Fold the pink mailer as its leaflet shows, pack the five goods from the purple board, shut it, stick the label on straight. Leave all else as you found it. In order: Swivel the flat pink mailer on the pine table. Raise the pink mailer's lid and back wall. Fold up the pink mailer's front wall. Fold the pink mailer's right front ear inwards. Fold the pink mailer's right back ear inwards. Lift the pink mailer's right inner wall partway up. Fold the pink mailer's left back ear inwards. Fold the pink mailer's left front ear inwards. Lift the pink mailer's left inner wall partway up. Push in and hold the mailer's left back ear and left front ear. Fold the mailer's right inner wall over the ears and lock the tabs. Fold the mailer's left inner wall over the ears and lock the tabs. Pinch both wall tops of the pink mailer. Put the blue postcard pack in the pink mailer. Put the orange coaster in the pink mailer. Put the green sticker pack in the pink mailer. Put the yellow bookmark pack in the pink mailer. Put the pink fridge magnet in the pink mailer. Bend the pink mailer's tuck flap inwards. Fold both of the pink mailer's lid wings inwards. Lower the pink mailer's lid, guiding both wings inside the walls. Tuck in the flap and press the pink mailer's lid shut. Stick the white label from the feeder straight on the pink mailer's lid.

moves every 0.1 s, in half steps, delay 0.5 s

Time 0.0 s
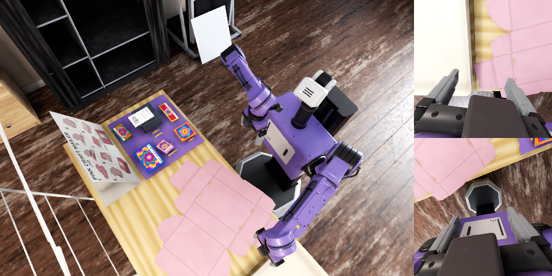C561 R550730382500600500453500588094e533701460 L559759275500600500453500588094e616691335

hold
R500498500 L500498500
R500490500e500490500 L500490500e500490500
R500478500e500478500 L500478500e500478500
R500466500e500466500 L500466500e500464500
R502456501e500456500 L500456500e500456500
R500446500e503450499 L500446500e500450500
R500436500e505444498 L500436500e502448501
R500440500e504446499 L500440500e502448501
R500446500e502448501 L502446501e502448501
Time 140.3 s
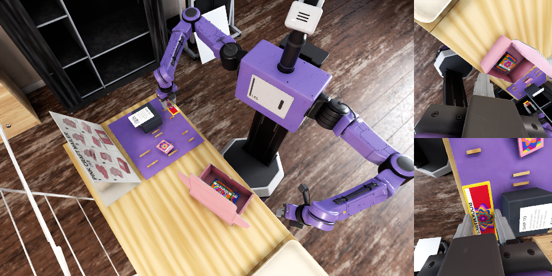C561 R458772447500600500423500437044e487704526 L574752306466590525409461515000e667704331

R572500379500490500500
R570500378500490500500
R572498379498490499500e472530357
R572500379498490499500e486526353
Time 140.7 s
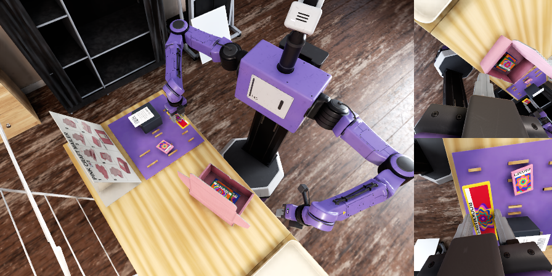C561 R471771425500600501426500432044e473710511 L574752306466590525409461515000e667704331

R574500380498490499500e498520353
R572500379497490501500e510514355
R572500379497490501500e524512358
R570498378498490499500e534506366
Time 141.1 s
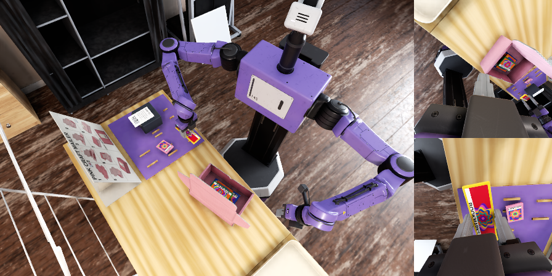C561 R484771404500600501431501428044e462717487 L574752306466590525409461515000e667704331

R572500379498490499500e546502368
R570500378e556502376
R570502378497496501500e567504381
R569512380e577510389
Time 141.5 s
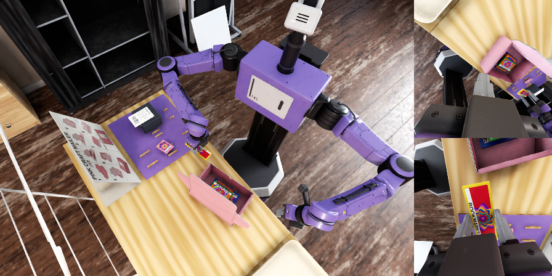C561 R497771382500600501435501424044e461720461 L574753306466590525409461515000e667705331

R564530389e583520402
R549568415e569536435
R529598447e552552465
R510600476e530554492
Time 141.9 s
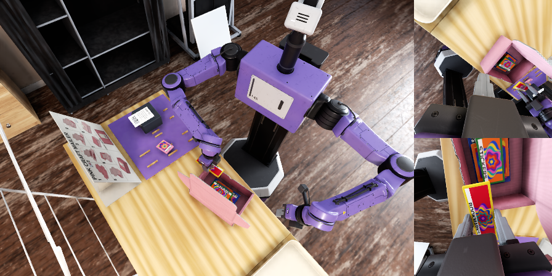C561 R510771361500600501439501420044e469721437 L574752306466590525409461515000e667704331

R500580494
R496554501
R496540501
R497526501
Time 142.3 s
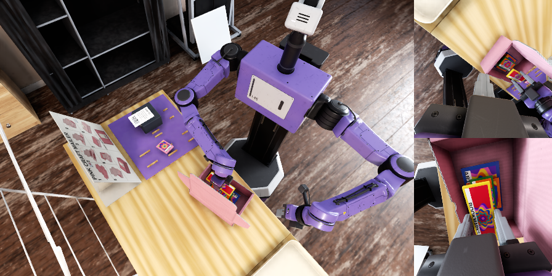C561 R521778343500600502440501420044e483724418 L574753306466590525409461515000e667704331

R498516499
R497508501
R497504501500500500514
R499502502500500500513
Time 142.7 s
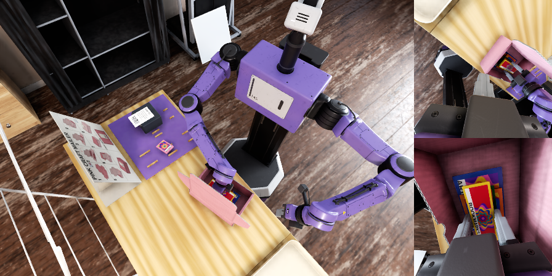C561 R522792341500600500440500420044e488732417 L574752306466590525409461515000e667704331

hold
R500500500
hold
hold
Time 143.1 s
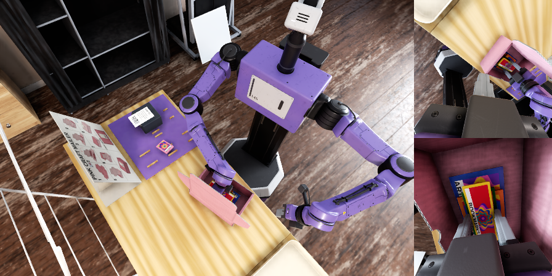C561 R522795341500600500440500420049e488733417 L574752306466590525409461515000e667704331

R499468502e493490502
R499432504e485470501
R491394514e469450510
R477382530e457440521
R442400556501510498500e436448550
R413432578501522498534e421460580
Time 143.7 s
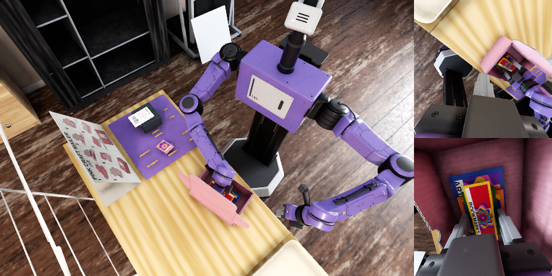C561 R522795341500600500440500420057e488733417 L574752306466590525409461515000e667704331

R390466595501544496500e417474604
R382484601502562494500e422480619
R381494603504576495500e436486624
R381498603504580495500e447484628
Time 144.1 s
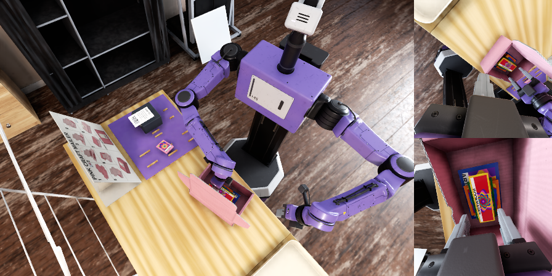C561 R520777344500600500440500420057e484726419 L574752306466590526409461515000e667704331

R381498603504582495500e460484628
R380500602502582494500e470482627
R380498602502582494500e482484625
R380498602502580494500e492484620
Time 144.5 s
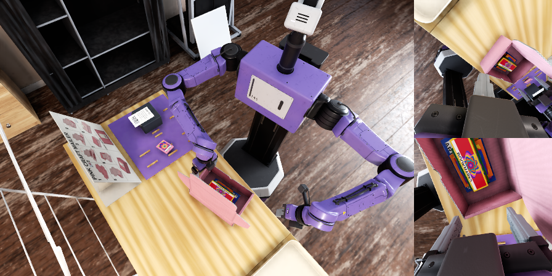C561 R501771360502600499420501440091e469721435 L574752306466590525409461515000e667705331

R381500603502580494500e501486613
R385508598502580494500e508488604
R400538586502580494500
R419566569502574494500
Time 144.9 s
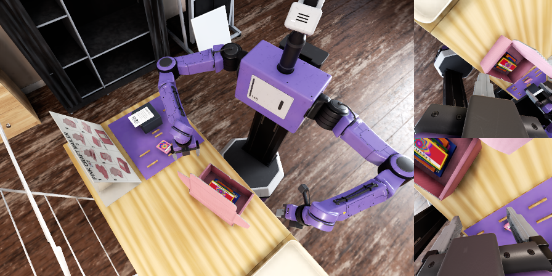C561 R480770377504600498401504485091e461718458 L574752306466590525409461515000e667705331

R451580542503550497500
R479570518502524501500
R499542504
R503518499
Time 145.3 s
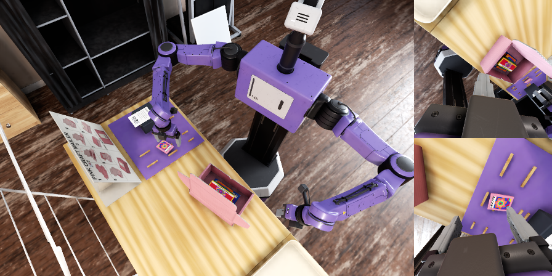C561 R459771395507600496406508534091e460715479 L574752306466590525409461515000e667704331

hold
hold
hold
R504536499
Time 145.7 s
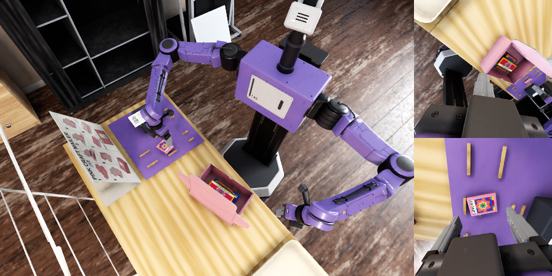C561 R451784402507600495420509559091e462717487 L574752306466590525409461515000e667704331

R509568499
R509576499e501528490
R505556498
R503532499
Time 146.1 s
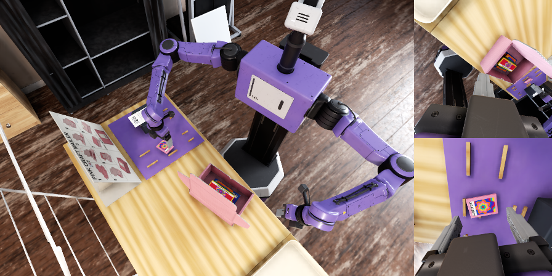C561 R451785402507600495420509559091e462717486 L574752306466590525409461515000e667704331

R503518499
R503510499
R500506500
hold
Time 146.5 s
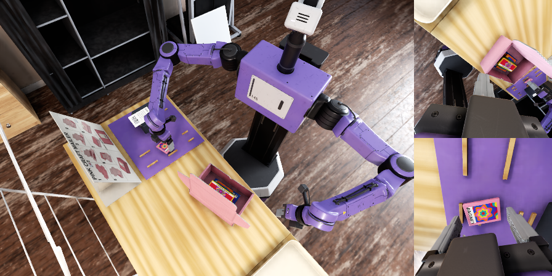C561 R452795402507600495420509559091e462720485 L574753306466590525409461515000e667704331

hold
hold
R500500500500500500475
hold
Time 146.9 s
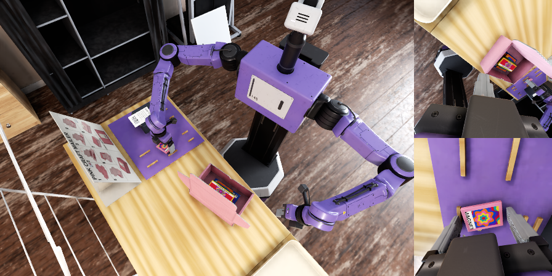C561 R452798402507600495420509559091e462722484 L574752306466590525409461515000e667705331

hold
hold
R500494500
R500484500
R497466501
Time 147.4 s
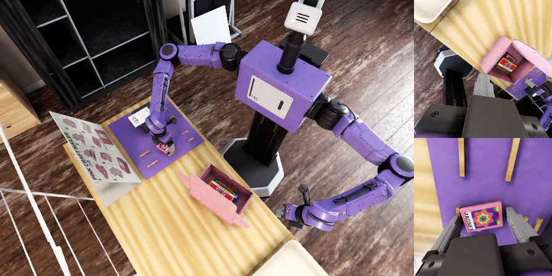C561 R452799402507600495420509559090e462722484 L574752306466590525409461515000e667705331

R497444503
R497442503
R497460503
hold
R500498500
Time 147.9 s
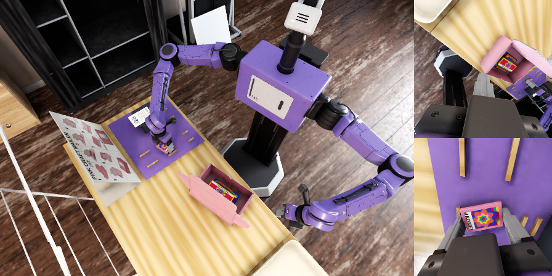C561 R452798402507600495420509559074e462722484 L574752306466590525409461515000e667705331

hold
hold
R500468500 L489488502511494504540
R505436498 L476476502523486508540
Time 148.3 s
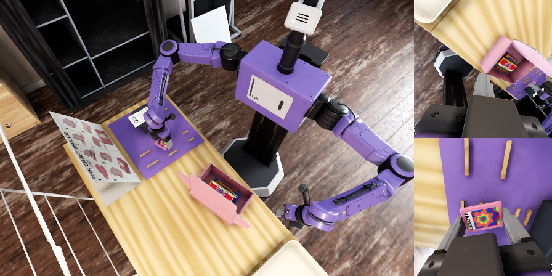C561 R452789402507600495420508559074e462718486 L574752306466590525409461515000e667705331

R522408478e496480492 L459462503538476511540
R549408458502500501500e492486468 L451456502548472515537
R579434430504500501500 L442452503554468517500
R598464414505500504500 L439454500555468517500
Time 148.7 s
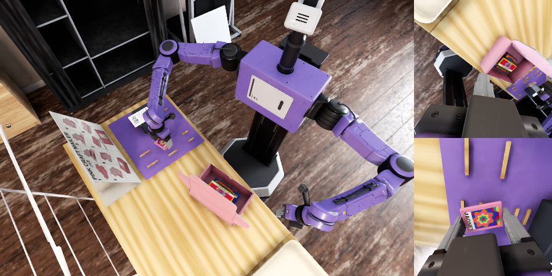C561 R452789402507600495420509559074e462718486 L574752306466590525409461515000e667705331

R610490403 L436454501555468517500
R613496400503500503500e499502383 L434458500555468517500
R613498400501500503500e507506382 L432460500554466517500
R615500402501500504500e518504377 L429464498554466517500e476514490
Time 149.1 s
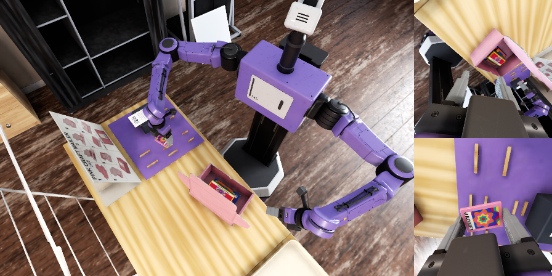C561 R455776399507600495420508559074e461715485 L568747307457582538411455496067e664703329

R613498402501500504500e527498374 L429468498553466518500e477518488
R613500402501500504500e539496372 L431476497553468518500e482524492
R613498400501500503500e552496370 L442482497543474515500
R613502400501500503500e563494374 L459490496532480511500
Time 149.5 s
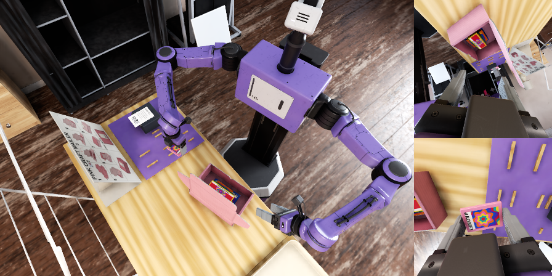C561 R473771383504600498420505560074e460714468 L557739307441561552420453463067e658703326

R613506402e575496378 L477494498517488506500
R609518407499500502500e579508394
R588552423e573530419
R564586444e562550443
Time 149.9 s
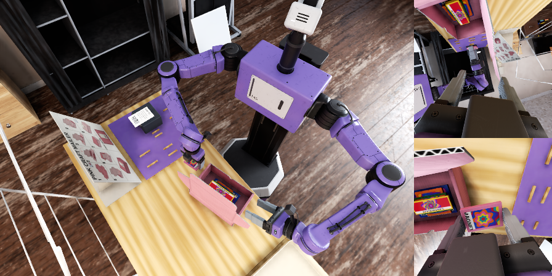C561 R493771365502600499420502560074e464714445 L544733307425536555434463434067e654705324

R531596471e536552475
R512580489e520546490
R498556499
R497538501
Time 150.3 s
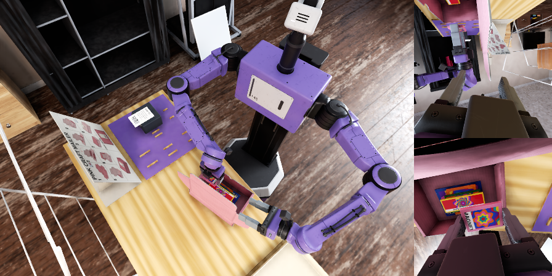C561 R513772348500600501420499560074e477714423 L538732306418525552442470424067e653707324

R498524499
R500516500
R500510500
R499504502500500500514
